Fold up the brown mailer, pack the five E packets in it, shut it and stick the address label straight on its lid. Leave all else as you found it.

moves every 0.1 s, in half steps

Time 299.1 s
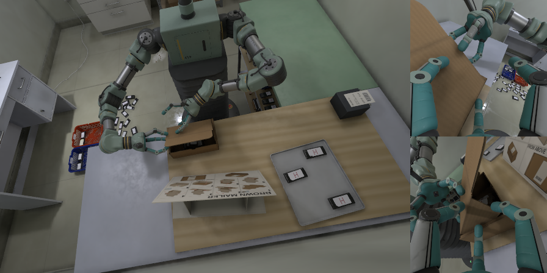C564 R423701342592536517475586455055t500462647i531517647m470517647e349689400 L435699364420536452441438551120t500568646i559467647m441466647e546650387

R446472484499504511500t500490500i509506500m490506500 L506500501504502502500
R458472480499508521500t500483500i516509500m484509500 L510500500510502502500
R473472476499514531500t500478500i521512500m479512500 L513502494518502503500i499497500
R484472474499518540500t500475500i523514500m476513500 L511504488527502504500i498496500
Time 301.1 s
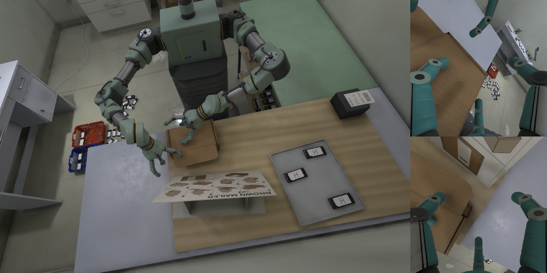C564 R425705319516598488402514483130t500427647i563537646m437537646e370661378 L437704357416549477448415510119t500568646i558466647m441466647e547643388

R501542502
R501536502 Li501497499
R500532503
R501532504
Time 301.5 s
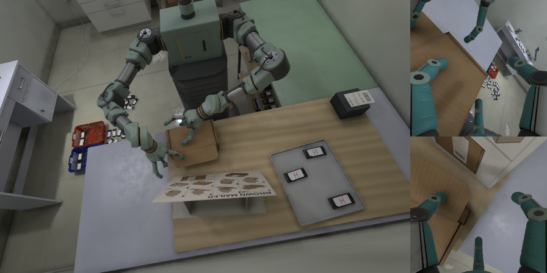C564 R425712319516598488402514483131t500426647i563537646m437537646e370665379 L437704357416549477448415510120t500568646i559464646m441466647e547643388

R502534509 L501496504498500501500i500499500
R502538512t500502500 L501496504497500500500
R503536516 L501496504494500499500i500500501
R503532516t500503501 L503496503494500499500i499501501
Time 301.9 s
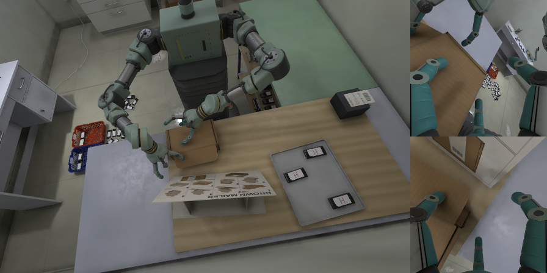C564 R425716320518598488403516484132t500425646i563537646m437537646e369668380 L437704357416549476448415511121t500568646i560464646m441466647e547643388

R505520509499500506500 L503496503494500499500
R504508499t500504502 Li499502500
R506500488497498505500t500506502
R505496478494498505500 Li500501500
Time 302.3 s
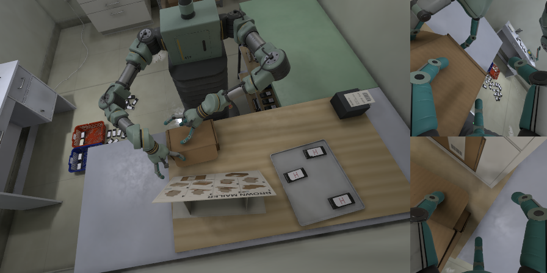C564 R425718319518598488402516484132t500424646i563537646m437537646e369669380 L437704357416549475448416513120t500568646i558466647m441466647e547643388

R505500471493498503500t500506501
R506504467491498502500t500506501
R506508467491498502500t500505501
R506510467491500502500
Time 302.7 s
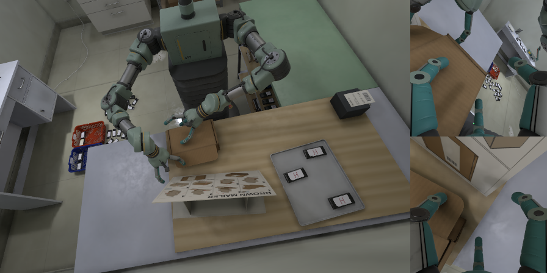C564 R426718314518597484403515483129t500429647i563537646m437537646e372669378 L437704357416548475448416513120t500568646i559466647m441466647e547643388

R506510472491500502500t500502501 L501496504497500500500
R505508481 L499494506494500499500
R502504490t500500501 L499492508489500499500
Rt500499500 L499490511482500497500
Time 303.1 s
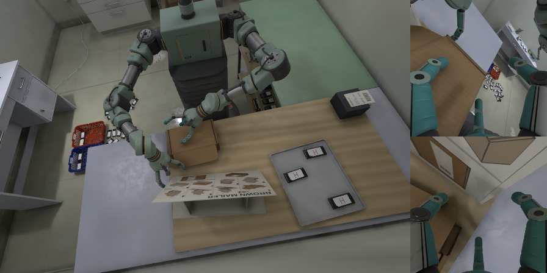C564 R427720309517597480402514483128t500430648i563537646m437537646e374670377 L437704358416548474447416515120t500568646i559466647m441466647e547643388

R501498502 L500490513478500498500
Rt500498499 L500488516476500496500
Rt500498499 L500490513480500498500
Rt500498499 L500492510486500498500
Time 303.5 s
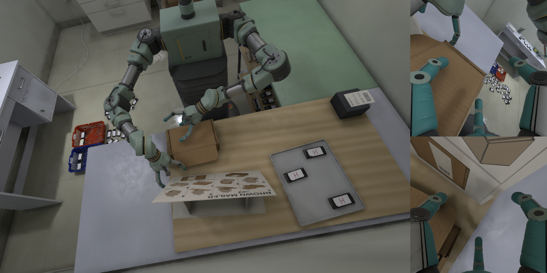C564 R427720309517597480402513483129t500428647i563537646m437537646e375670377 L437702359417546468446420526120t500568646i559466647m441466647e548645388

hold
hold
hold
hold
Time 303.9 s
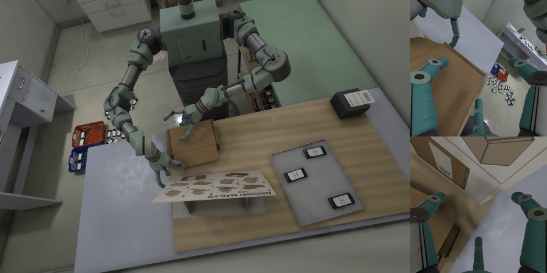C564 R427720309517597480402513483130t500427647i563537646m437537646e375670377 L437702360417545467445421528120t500568646i559466647m441466647e548645388

Rt500499500
hold
hold
hold
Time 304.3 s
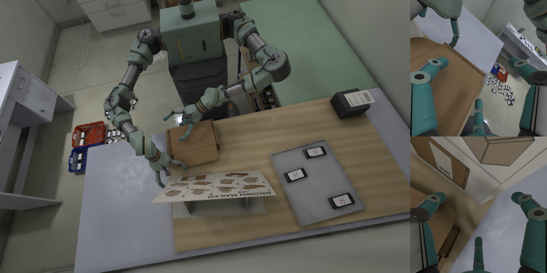C564 R427720309517597480402513483130t500427647i563537646m437537646e375670377 L437702360417545467445421528120t500568646i559466647m441466647e548645388

R502500499500498500500 L498496501
R502502496500496500500 L497496500497498500500
R502506493500494500500 L496494498494496499500
R502510490500494500500 L495494497492494499500
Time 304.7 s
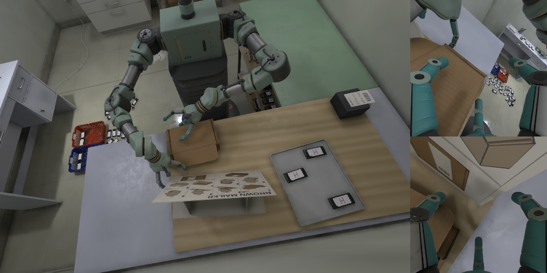C564 R427721308517597481403514481131t500426647i563537646m437537646e375670377 L436702359418545466445421528120t500568646i559466647m441466647e548645388

R502512493 L495496497
R502512499 L496496498494496499500
R501506507503498500500 L498496501494498499500
R498500514507500502500t500501500 L499496506492498499500
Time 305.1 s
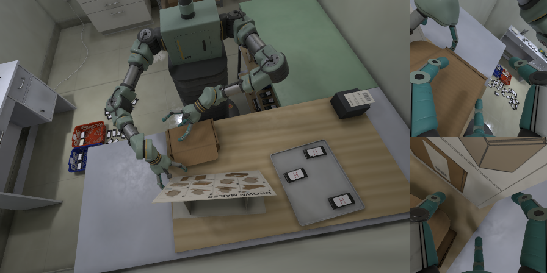C564 R427723307518597481403514479131t500426647i563537646m437537646e377671377 L435701358419544462444423530120t500568646i559466647m441466647e547646387

R496492521510500502500 L500494510487498497500
R497486525513500503500 L500492513481500495500
R497482531513500503500 L498490514475500494500
R497478531513498503500 L498490514472500494500m503498501e500520497
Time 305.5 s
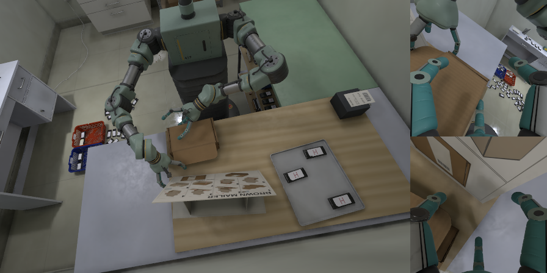C564 R426722310516598488403514481130t500428647i563537646m437537646e377669376 L435700360420542458442427536122t500568646i559466647m437468646e546646387

R497476531513498503500 L498492514471500495500e497526497
R497474531513498503500t500499500 L500492513471500495500m506498501
R497474531511498501500 L499494511471498495500m508498501
R497472531510496502500 L500494510473498496500
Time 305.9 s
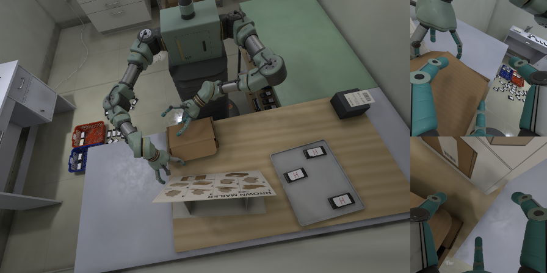C564 R426718315515599494403514482130t500428647i563537646m437537646e376666376 L435700363421538452441434546123t500568646i559466647m434470645e545649387

R497474531508496501500 L499494508476498496500m511494502
R498472530507496502500 L499494506479500496500m512493502
R498472530507496502500 L499494506482500497500m512493502
R498474530507496502500t500499499 L500494503483500498500m511495502
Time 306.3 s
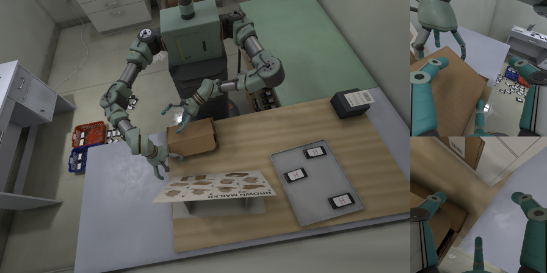C564 R425714319514599499402514483130t500427647i563537646m437537646e375663377 L434699364422535448439441553121t500568646i559466647m438467646e544651386

R498476530506496501500 Lm511495501
R497478531 L503496500492500499500
R495484532503498500500 L503496500m510496501
R495488535
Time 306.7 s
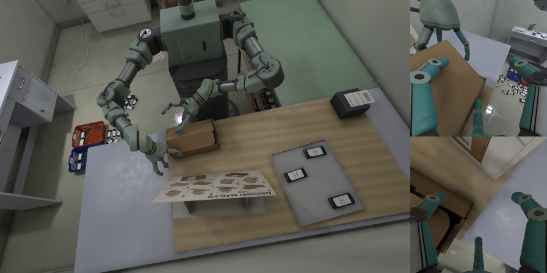C564 R424711323514599502403514482131t500426646i563537646m437537646e372661378 L434699365422533447439443555121t500568646i559466647m442464647e544652386

R497492531t500500501 Lm508499501
R497494525
Rt500501501 Lm507500500
Lm506501500
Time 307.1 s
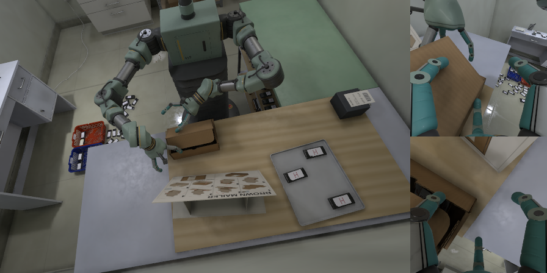C564 R423711327513599502402514483131t500426647i563537646m437537646e369661379 L434699365422533447439444556120t500568646i559466647m443464647e544652386

hold
Lm504501500
Lm504501501
Lm503501501
